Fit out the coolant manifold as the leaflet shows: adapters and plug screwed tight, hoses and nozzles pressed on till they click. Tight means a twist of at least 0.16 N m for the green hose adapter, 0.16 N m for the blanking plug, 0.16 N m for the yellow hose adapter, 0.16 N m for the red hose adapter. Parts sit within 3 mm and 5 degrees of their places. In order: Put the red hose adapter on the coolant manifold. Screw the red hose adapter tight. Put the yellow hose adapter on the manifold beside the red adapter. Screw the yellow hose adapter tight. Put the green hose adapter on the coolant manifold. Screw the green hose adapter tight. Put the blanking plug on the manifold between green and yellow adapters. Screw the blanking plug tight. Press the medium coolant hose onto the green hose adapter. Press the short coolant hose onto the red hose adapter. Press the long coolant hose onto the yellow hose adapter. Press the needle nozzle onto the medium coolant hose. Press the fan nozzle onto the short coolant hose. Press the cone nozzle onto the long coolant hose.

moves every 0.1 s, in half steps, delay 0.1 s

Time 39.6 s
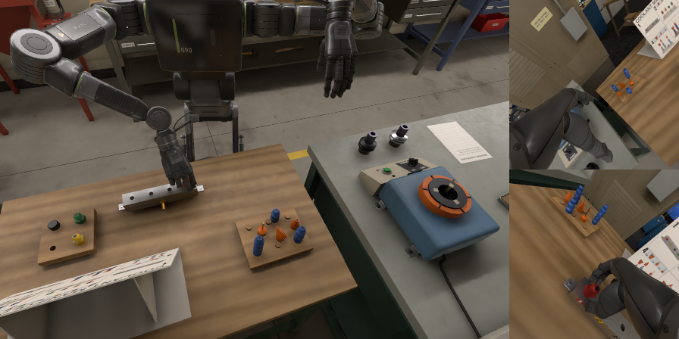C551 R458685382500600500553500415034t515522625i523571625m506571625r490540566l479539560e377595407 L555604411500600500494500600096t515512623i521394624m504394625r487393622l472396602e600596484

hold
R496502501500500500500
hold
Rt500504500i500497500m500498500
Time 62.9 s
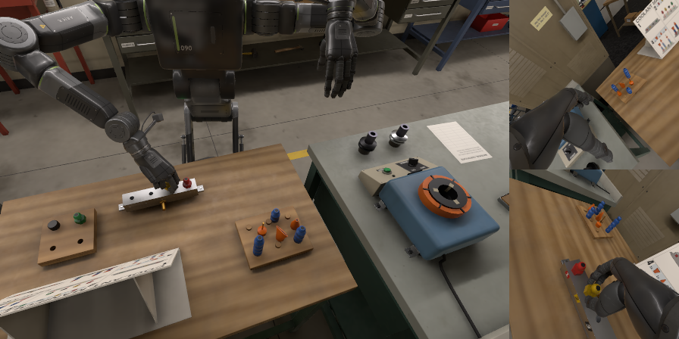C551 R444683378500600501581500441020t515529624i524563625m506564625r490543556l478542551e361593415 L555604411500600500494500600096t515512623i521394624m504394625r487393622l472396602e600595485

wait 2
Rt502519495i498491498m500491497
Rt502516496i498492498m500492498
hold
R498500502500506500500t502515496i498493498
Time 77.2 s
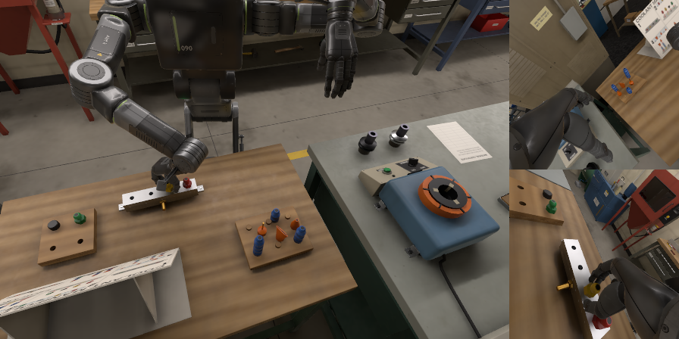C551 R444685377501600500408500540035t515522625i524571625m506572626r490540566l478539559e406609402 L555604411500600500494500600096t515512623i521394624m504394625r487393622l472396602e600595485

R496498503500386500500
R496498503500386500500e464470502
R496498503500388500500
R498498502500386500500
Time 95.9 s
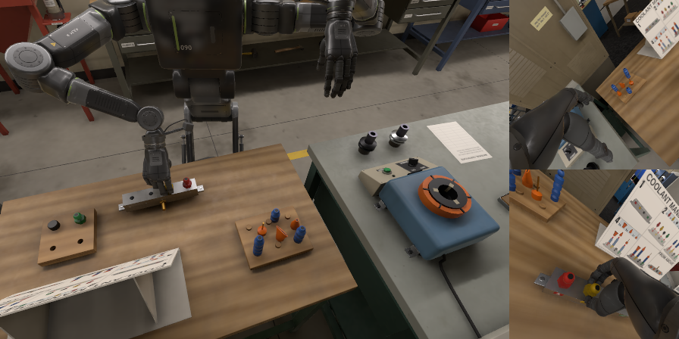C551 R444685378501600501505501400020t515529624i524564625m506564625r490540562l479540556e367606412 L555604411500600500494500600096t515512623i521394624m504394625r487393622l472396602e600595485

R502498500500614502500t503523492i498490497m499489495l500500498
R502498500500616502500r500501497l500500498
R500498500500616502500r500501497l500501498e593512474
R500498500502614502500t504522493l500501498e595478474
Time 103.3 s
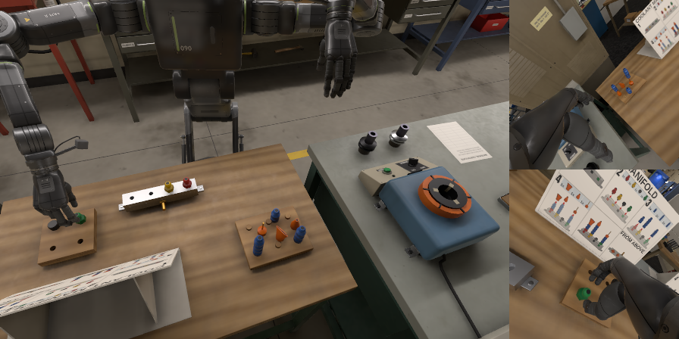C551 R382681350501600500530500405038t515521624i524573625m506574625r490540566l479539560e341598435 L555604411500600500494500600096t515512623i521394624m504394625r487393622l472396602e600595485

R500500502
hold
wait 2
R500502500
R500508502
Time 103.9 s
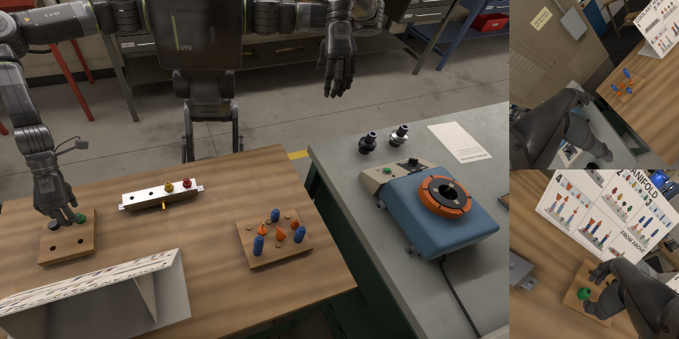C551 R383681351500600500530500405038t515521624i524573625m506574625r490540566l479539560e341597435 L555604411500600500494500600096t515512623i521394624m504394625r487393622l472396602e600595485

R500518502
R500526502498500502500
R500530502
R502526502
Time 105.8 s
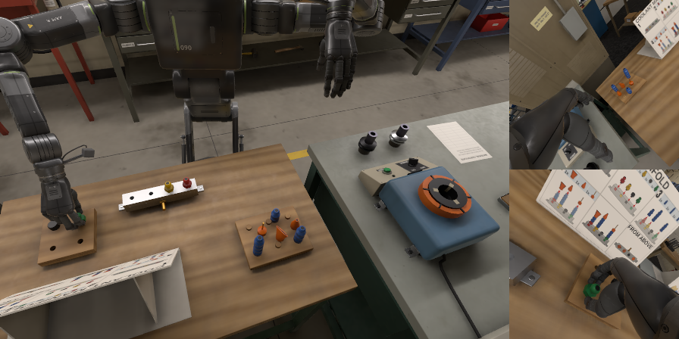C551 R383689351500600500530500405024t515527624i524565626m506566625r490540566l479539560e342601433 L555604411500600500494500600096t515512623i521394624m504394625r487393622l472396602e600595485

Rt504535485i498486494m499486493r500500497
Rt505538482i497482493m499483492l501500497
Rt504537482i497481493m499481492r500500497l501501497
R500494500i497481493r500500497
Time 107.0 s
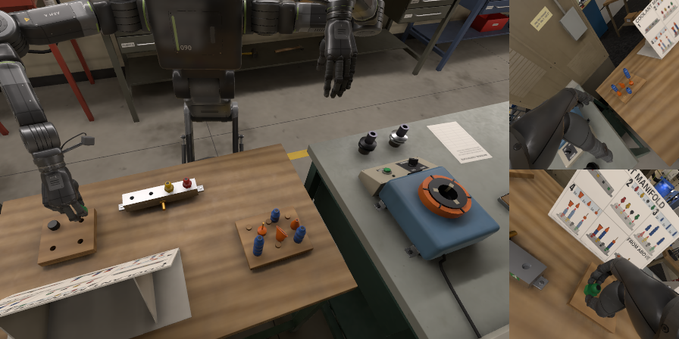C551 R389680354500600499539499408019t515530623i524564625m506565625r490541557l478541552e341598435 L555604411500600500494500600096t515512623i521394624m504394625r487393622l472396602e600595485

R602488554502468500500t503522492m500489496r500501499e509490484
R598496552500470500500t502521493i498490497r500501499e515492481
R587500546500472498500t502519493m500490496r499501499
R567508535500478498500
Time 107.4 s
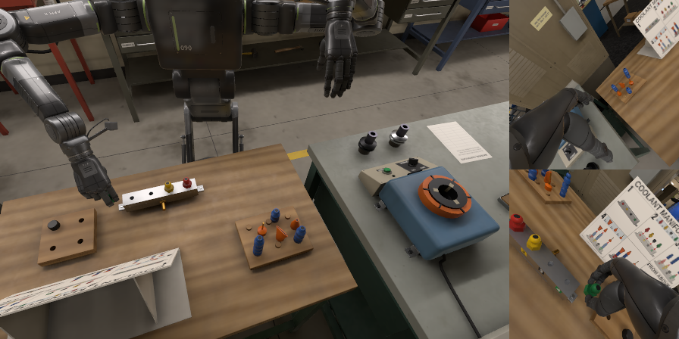C551 R408678364500600500557500418020t515530624i524564625m506565625r490542556l478542551e342596433 L555604411500600500494500600096t515512623i521394624m504394625r487393622l472396602e600595485

R547512527502484500500
R525512514502490500500i499491497r500501500
R509506505
R500504500
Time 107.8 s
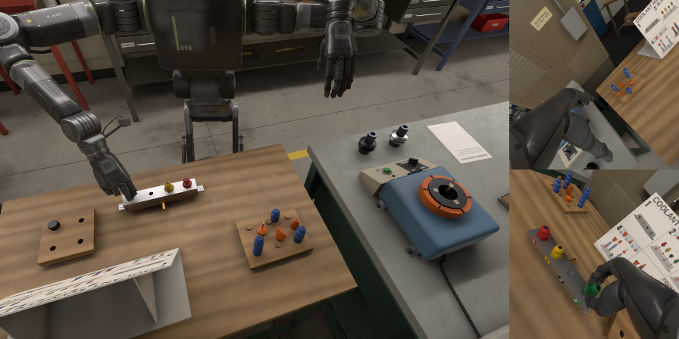C551 R416680369500600500565500424020t515530624i524564625m506565625r490543556l478542551e345597430 L555604411500600500494500600096t515512623i521394624m504394625r487393622l472396602e600595485

hold
Rt502521493i498490497
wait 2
R500504502
R500508502498500500500
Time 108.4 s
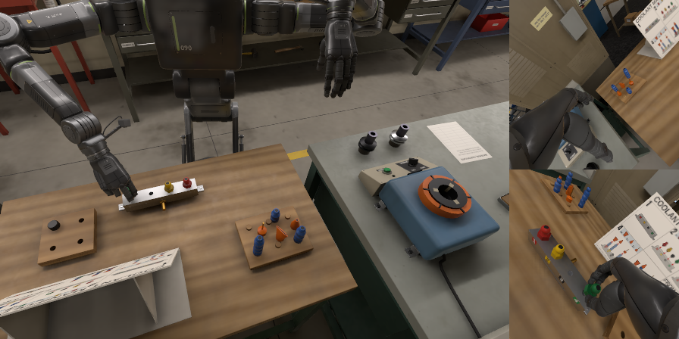C551 R416681369500600501565500424020t515530624i523564625m506565625r490543556l478542551e345597430 L555604411500600500494500600096t515512623i521394624m504394625r487393622l472396602e600595485

R500512502
R498512500
R498512500
R498512500
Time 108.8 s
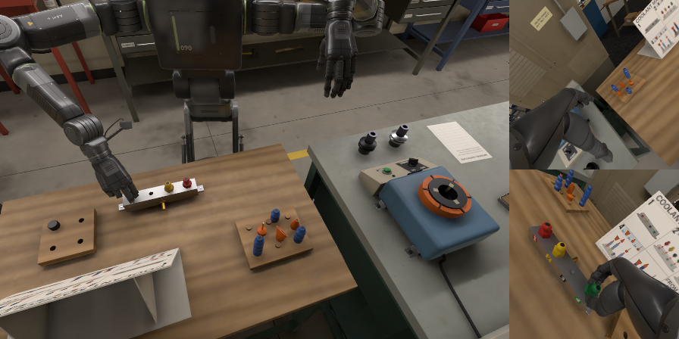C551 R416683369500600500565500424020t515530624i523564625m506565625r490543556l478542551e345598430 L555604411500600500494500600096t515512623i521394624m504394625r487393622l472396602e600595485

R500508500
hold
hold
hold
R498502498500514500500
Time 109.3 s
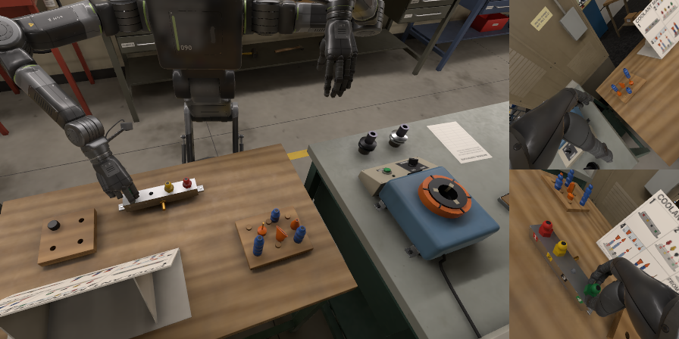C551 R416684369500600500565500424020t515530624i523564625m506565625r490543556l478542551e345599429 L555604411500600500494500600096t515512623i521394624m504394625r487393622l472396602e600595485

R498502500500530500500
R498504500502558500500
R500504500502582500500
R500502500500602500500
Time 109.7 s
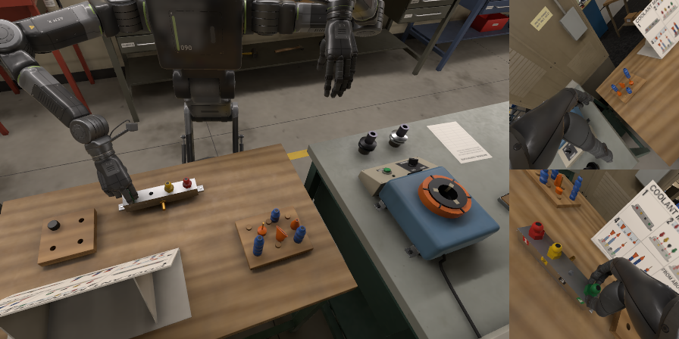C551 R416684369500600500550500414020t515530624i523564625m506565625r490543556l478542551e345603430 L555604411500600500494500600096t515512623i521394624m504394625r487393622l472396602e600595485

R500502500500614500500
R500502500500620500500
R500502500500626502500t504522492
R500502500500626502500
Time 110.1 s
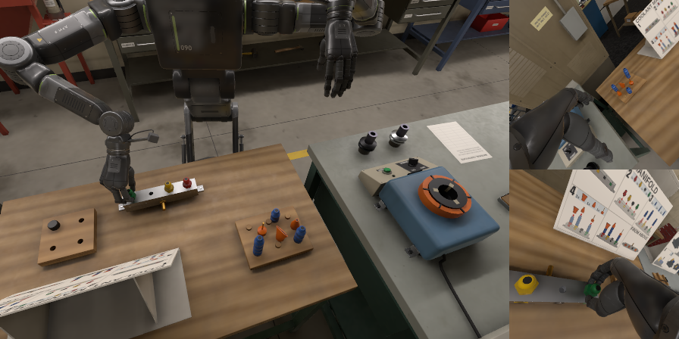C551 R417684369501600500480500402020t515530624i523564625m506565625r490543556l478542551e351611424 L555604411500600500494500600096t515512623i521394624m504394625r487393622l472396602e600595485

R500502500500624502500
R500502500502624500500e594518445
R500502502502624500500e590484446
R500502502502624500500e589458448
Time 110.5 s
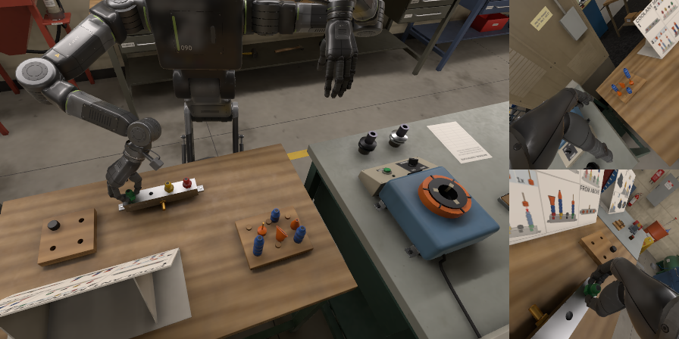C551 R417684369501600499414500448019t515530624i524564625m506565625r490543556l478542551e368618413 L555604411500600500494500600096t515512623i521394624m504394625r487393622l472396602e600595485

R498502502502624502500e580450458
R498502502502624500500i498488496m500489496e575452465
R498502502502624500500t502522492e563460475
R498500500502624498500
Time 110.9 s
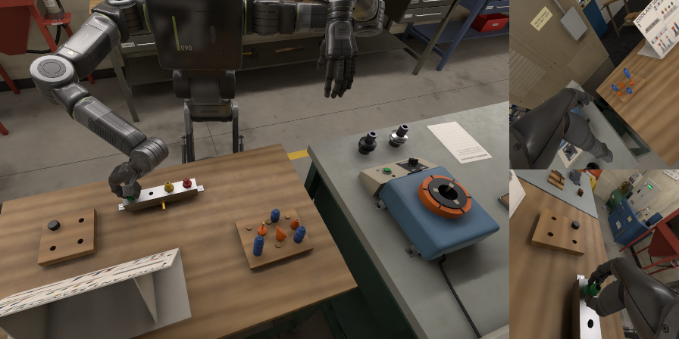C551 R417685368500600499404500528019t516530623i524565625m506565625r490543556l478542551e384609405 L555604411500600500494500600096t515512623i521394624m504394625r487393622l472396602e600595485

R500500500500626498500e520510497
R500500500500624498500
R500500502500622498500
R500500502502622498500
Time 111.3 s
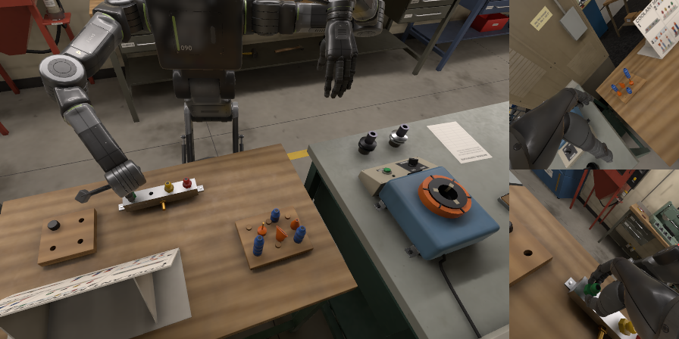C551 R417685368500600499457501590020t516531623i524565625m507565625r490543556l478542551e389609404 L555604411500600500494500600096t515512623i521394624m504394625r487393622l472396602e600595485

R500500502500624498500
R500500502500622498500
R500500502500622498500
R500500502500622498500
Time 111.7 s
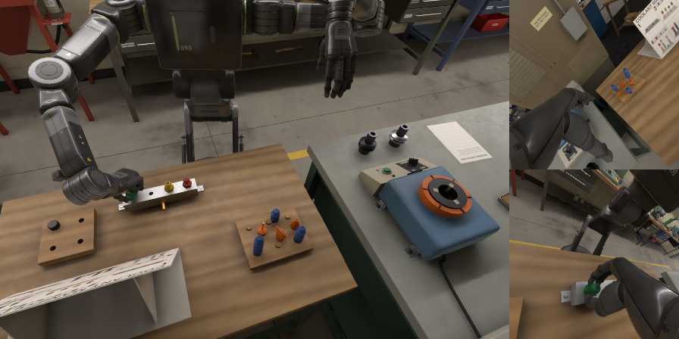C551 R416685368499600500537501593020t516530624i524564625m507565625r490543556l478542551e378613408 L555604411500600500494500600096t515512623i521394624m504394625r487393622l472396602e600595485

R500500500500624498500
R500500500498624498500
R500500500498624498500
R500500502498610498500
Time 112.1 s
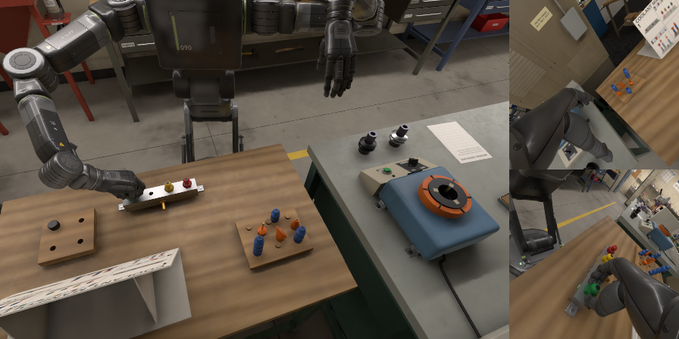C551 R416685368499600500593501536020t516530624i524564625m507565625r490543556l478542551e358612419 L555604411500600500494500600096t515512623i521394624m504394625r487393622l472396602e600595485

R500500500499584496500
R502500500500550498500
R502498498500522498500
hold
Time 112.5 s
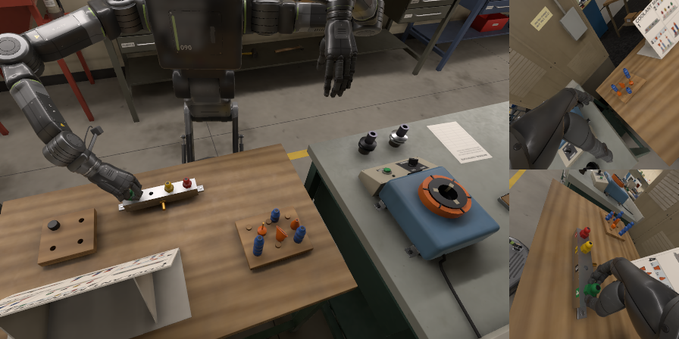C551 R416685369500600500597500477019t516530624i524564625m507565625r490543556l478542551e347609428 L555604411500600500494500600096t515512623i521394624m504394625r487393622l472396602e600595485

hold
R502500498498500500500
Ri498489497m499491497
hold
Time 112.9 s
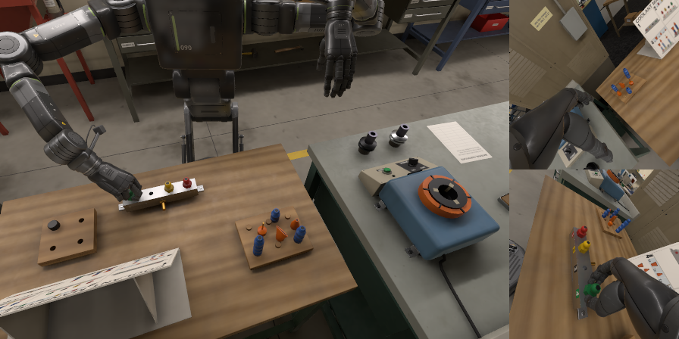C551 R416685369501600500597499474019t516530624i524564625m507565625r490543556l478542551e347609428 L555604411500600500494500600096t515512623i521394624m504394625r487393622l472396602e600595485

Rt501518495i499492498m499493498
R502500498500498500500t500506498i500497499m500498499
Rt500499500i500501500m501500500
R502500498500496500500t500499500i500502500m501501500
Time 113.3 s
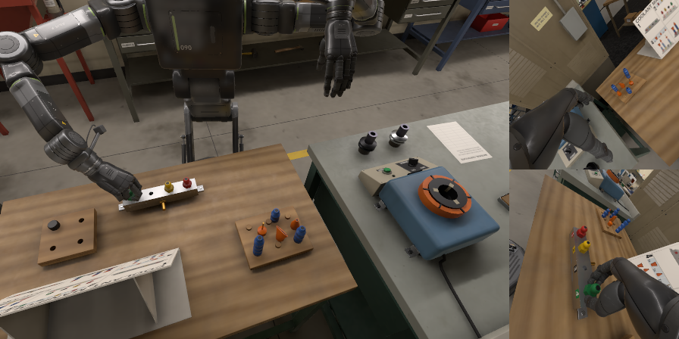C551 R416685369501600500597499474021t516529624i524564625m506565625r490543556l478542551e347609428 L555604411500600500494500600096t515512623i521394624m504394625r487393622l472396602e600595485

Rt500499500i499502500m501502500
R500500500500492500500t500499500i500503500m500503500
R500500500500480500500t499496500i500505500m500505500r500499501l500499501
R500500500500446502500t499496500r500500503l500500503
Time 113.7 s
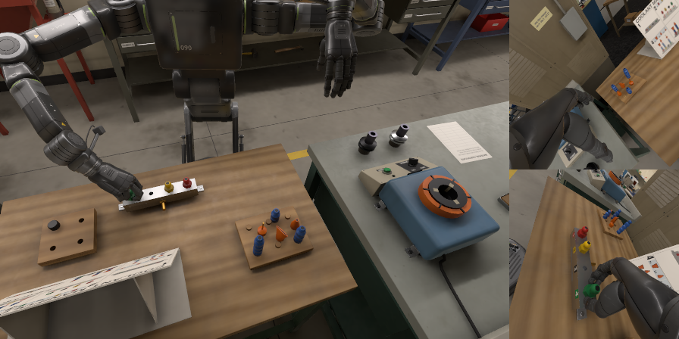C551 R416685369501600500598499478027t517526624i524567625m507567625r490543556l478542551e347609428 L555604411500600500494500600096t515512623i521394624m504394625r487393622l472396602e600595485

R500500500500412502500t498496500r500498506l500499503
R502498500500390500500t499498500r500499503l501498506
R502498500500384500500t499500500r500497504
R502498500500382500500m500501500r500498504l500500503
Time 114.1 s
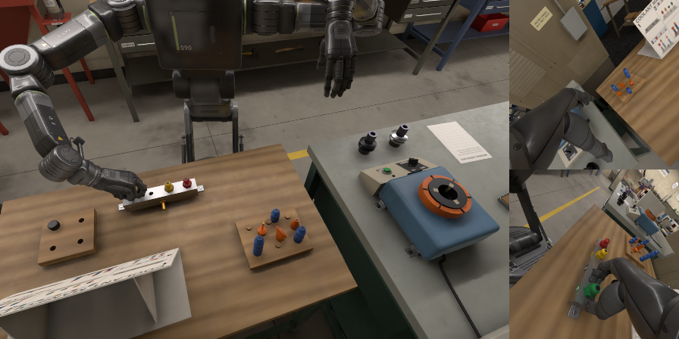C551 R416685368500600499594500535034t515522624i524571625m507571625r490541561l478540556e356613421 L555604411500600500494500600096t515512623i521394624m504394625r487393622l472396602e600595485

R500498500500382500500l500500502
R500498500500384502500
R498496500500384502500r500501501
R498496502498384502500r500501501l501500501
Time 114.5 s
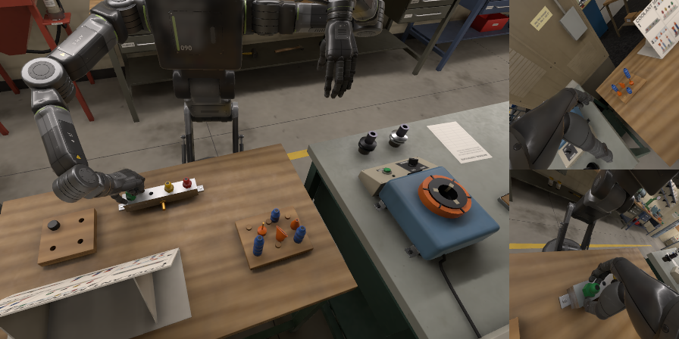C551 R417685368501600499541500591034t515522624i524571625m507572625r490539565l478539559e374614410 L555604411500600500494500600096t515512623i521394624m504394625r487393622l472396602e600595485

R498498502498384502500r500501501
R498498502498384502500
R498498502499384504500e532472486
R496498503498384502500
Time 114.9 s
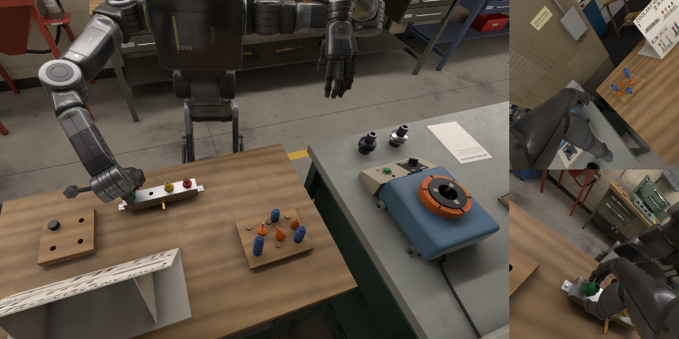C551 R417685368501600500465501594034t515522624i524571625m507572625r490540566l479539560e387612405 L555604411500600500494500600096t515512623i521394624m504394625r487393622l472396602e600595485

R496498503500384502500
R496498503500386502500
R498498502500386502500
R498498502500384500500
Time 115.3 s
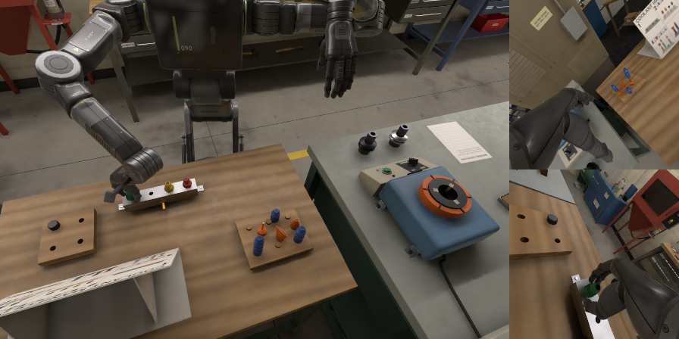C551 R417685369500600500409500542034t515522624i524571625m507572625r490540566l479539560e387606404 L555604411500600500494500600096t515512623i521394624m504394625r487393622l472396602e600595485

R498498502500384500500
R496498503498386500500
R496498503498386500500e447460521
R496498503500386500500
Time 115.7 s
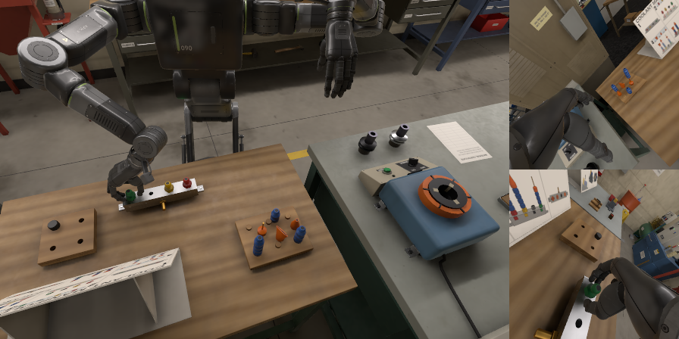C551 R417685369500600499406500465034t515522624i524571625m507572625r490540566l479539560e380599406 L555604411500600500494500600096t515512623i521394624m504394625r487393622l472396602e600595485

R498498502500386500500e427478537
R498500502500386500500e413500549
R496498501500386498500e401512563
R496496501500388498500e403522571
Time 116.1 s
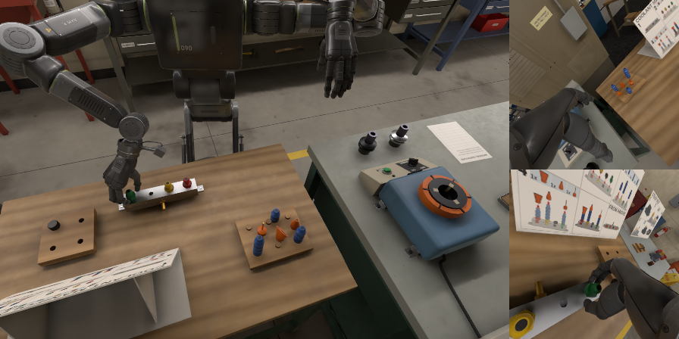C551 R417685369500600500458500409034t515522624i524571625m507572625r490540566l479539560e366595412 L555604411500600500494500600096t515512623i521394624m504394625r487393622l472396602e600595485

R496498499500390498500e411530574
R496500499498410498500e435528560
R495496495498434498500
R495498497498466498500
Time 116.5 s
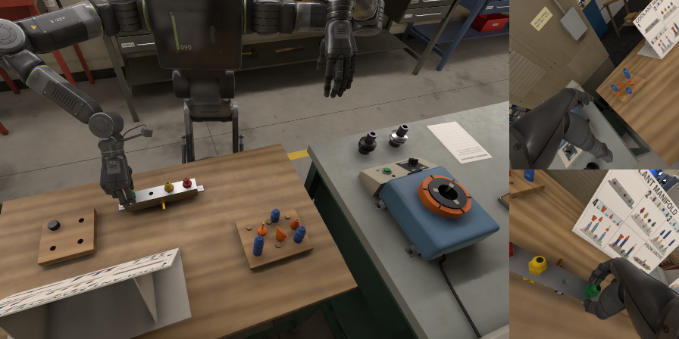C551 R417685369500600500525500403034t515522624i524571625m507572625r490540566l479539560e350599425 L555604411500600500494500600096t515512623i521394624m504394625r487393622l472396602e600594486

R497498496500488498500
hold
hold
R498498500
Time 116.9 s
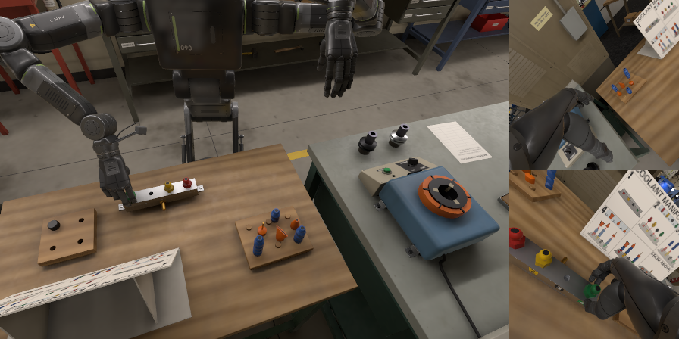C551 R416685369500600500534500406034t515522624i524571625m507572625r490540566l479539560e348598427 L555604411500600500494500600096t515512623i521394624m504394625r487393622l472396602e600595485

Rt500504500i500496500m500495500
Rm500491500
R498498502500502502500t500504500i500496500m500496500
Rt500504500i500496500m500495500
R498500500500504500500i500496500m499500500
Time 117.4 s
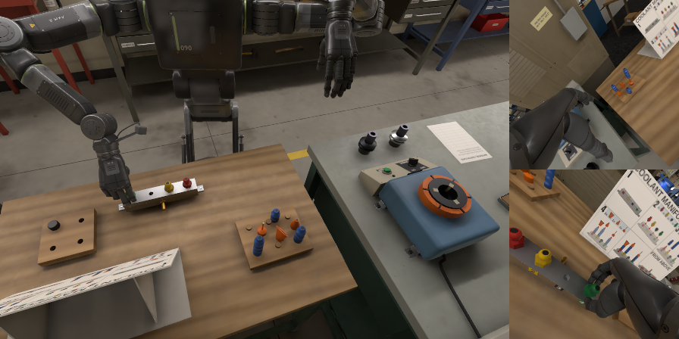C551 R416685369500600500534500406025t515526624i524567625m507566625r490540566l479539560e348598427 L555604411500600500494500600096t515512623i521394624m504394625r487393622l472396602e600595485

R498500500500508500500t500501500i500496500
R498500500500518500500t502515496i499494498m499493497r500500499l500500499
R498500502500534500500t503529489i498487495m499486494r500500497l500500497
R500500502500560500500t503527490i498488496m500488495
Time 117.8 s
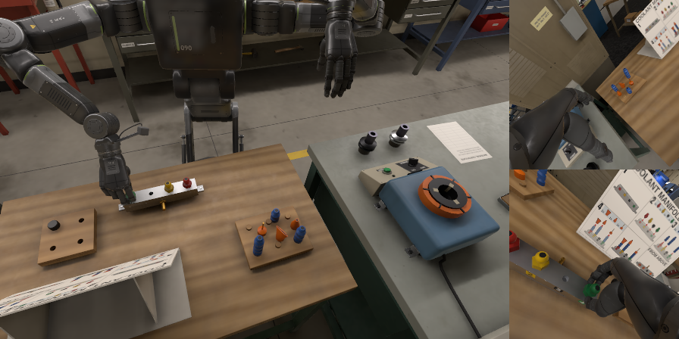C551 R416685369500600500526500403021t515528624i524564625m506564625r490540565l479539559e348599426 L555604411500600500494500600096t515512623i521394624m504394625r487393622l472396602e600595485

R500500500500590500500t503525491i498487496m500488495r500500497
R502498500500610500500t503524492r500500497l501501498
R502498500500620500500t503526491i497486496m499487495l501501498
R502500500500622500500t503527490m499486495r500500497l501501498
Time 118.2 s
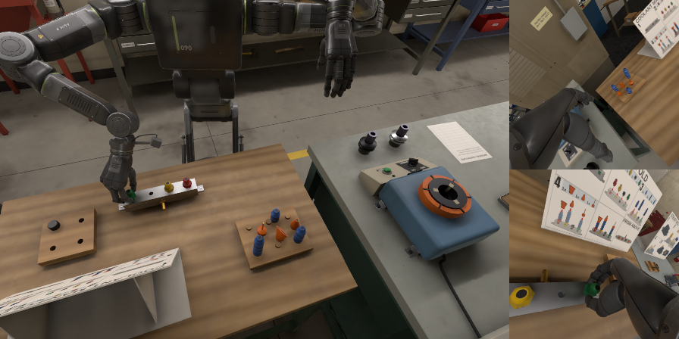C551 R416685369500600500465500406020t515529624i525564625m506564625r490540561l479540556e355604420 L555604411500600500494500600096t515512623i521394624m504394625r487393622l472396602e600595485

R502500500500622502500t504528489i497486495r500500497l500500498
R500500500502622502500t504526490i498487495m500488495l500500498
R500500500502620500500t504524491i498488496r500501497l500500498e584514459
R500500500502622500500t503522492i498489496m500489495l500501498e581482462
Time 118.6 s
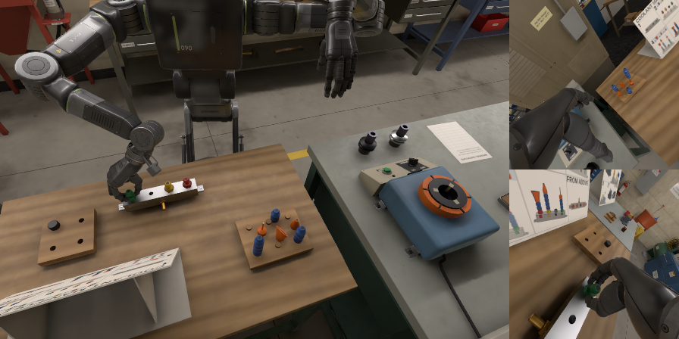C551 R417685369500600500408500462019t515529624i525564625m505564625r490540558l479540553e370612411 L555604411500600500494500600096t515512623i521394624m504394625r487393622l472396602e600595485

R500500500502620500500t503521493m500490496e579458464
R500500500500622500500r500501499l500501499e570464472
R500498498500620500500r499502499
R500498500500620500500e533504492
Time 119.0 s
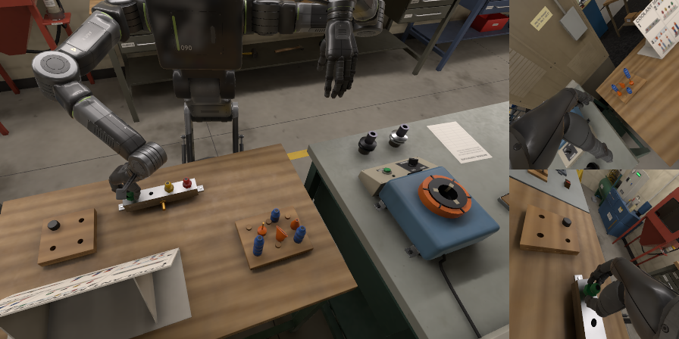C551 R417685369500600500409500542020t515529624i525564625m505564625r490541556l478542551e385607404 L555604411500600500494500600096t515512623i521394624m504394625r487393622l472396602e600595485

R498500500500620498500
R500500498500620500500
R498500500500620498500
R498500500500620498500
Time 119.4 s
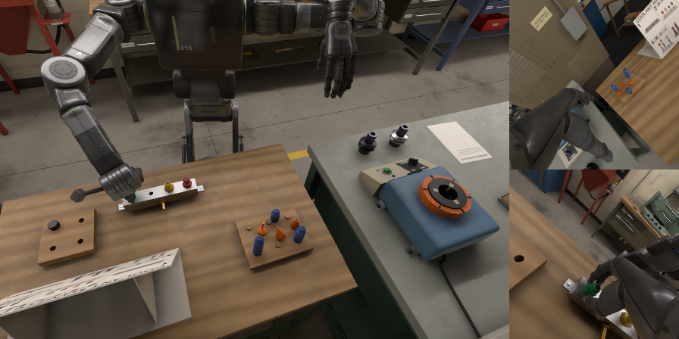C551 R417685368499600500468499595020t515530624i525565625m506564625r490543556l478542551e389610404 L555604411500600500494500600096t515512623i521394624m504394625r487393622l472396602e600595485

R498500500498620498500e437508521
R498500500500620500500t502522492i497487496m500489496
R498500500500622500500
R496500501500622498500
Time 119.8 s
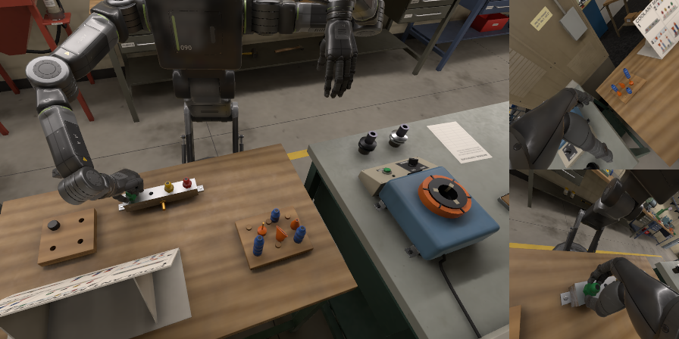C551 R416685368499600500547500588020t516529624i524565625m506564625r490543556l478542551e379612407 L555604411500600500494500600096t515512623i521394624m504394625r487393622l472396602e600595485

R496500501498622498500
R496500503498620500500
R498500502500622500500
R498498502500608498500
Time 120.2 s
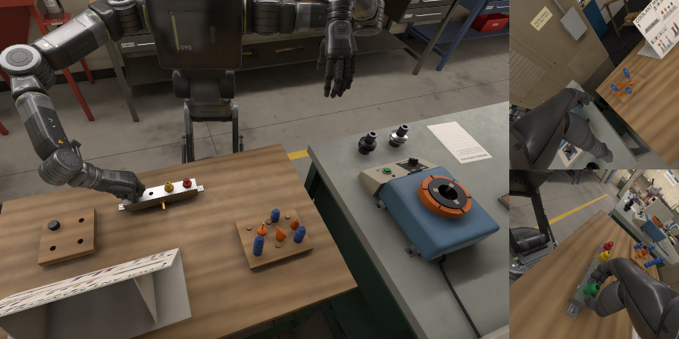C551 R416685368499600500597501526020t516529624i524564625m506564625r490543556l478542551e358611418 L555604411500600500494500600096t515512623i521394624m504394625r487393622l472396602e600595486

R498498500500582498500t501523492
R500498500500550498500
Rt500516495i498491497m500493497l500500499
R500498500498506500500
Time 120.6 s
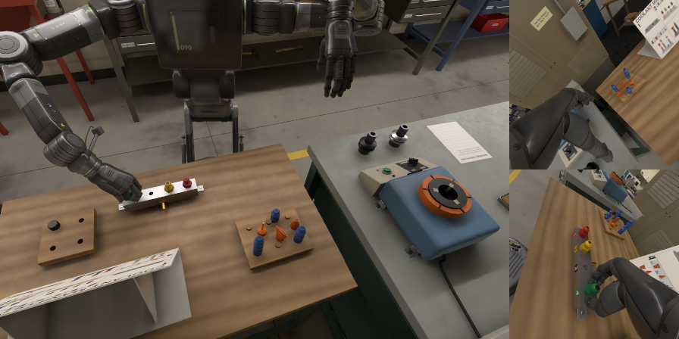C551 R416685369500600501597500476020t515529624i524564625m506564625r490543556l478542551e348608427 L555604411500600500494500600096t515512623i521394624m504394625r487393622l472396602e600595486

Rt500515496i499492498
Rt501516496
Rt501513497i499494498m500495498
Rt500504499i499498499m500498499
R500500500t500500499i499501500m500501500
R500500500500498500500t500499500i500501500m500501500
Rt500498500i500502500m500502500
